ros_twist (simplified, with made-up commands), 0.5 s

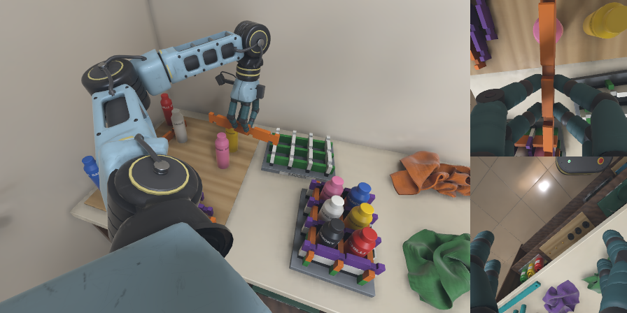R 379 -285 1163, 0 0 -100, 0 100 0, 112, tips 19 -66 131, 19 66 131, -19 66 131, -19 -66 131. L 346 506 1083, -12 -7 -99, 83 54 -14, 5, tips 19 10 130, 19 -11 131, -19 -11 131, -19 10 131. Base. Head 62 45. Camera 91 73 1454, 33 62 -71, 88 -47 0

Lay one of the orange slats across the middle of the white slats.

right_twist: {linear: {x: 0.000, y: 0.000, z: 0.000}, angular: {x: 0.00, y: 0.00, z: 0.00}}
right_gripper: {position: 0.112}
right_thumb: {thumb_x: 0.000, thumb_y: 0.000, thumb_z: 0.000}
right_index: {index_x: 0.000, index_y: 0.000, index_z: 0.000}
right_middle: {middle_x: 0.000, middle_y: 0.000, middle_z: 0.000}
right_ring: {ring_x: 0.000, ring_y: 0.000, ring_z: 0.000}
left_twist: {linear: {x: 0.173, y: -0.036, z: -0.056}, angular: {x: 0.05, y: -0.07, z: 0.19}}
left_gripper: {position: 0.000}
left_thumb: {thumb_x: 0.000, thumb_y: 0.000, thumb_z: 0.000}
left_index: {index_x: 0.000, index_y: 0.000, index_z: 0.000}
left_middle: {middle_x: 0.000, middle_y: 0.000, middle_z: 0.000}
left_ring: {ring_x: 0.000, ring_y: 0.000, ring_z: 0.000}
cmd_vel: {linear: {x: 0.000, y: 0.000}, angular: {z: 0.000}}
head: {pan: 0.00, tilt: 0.00}
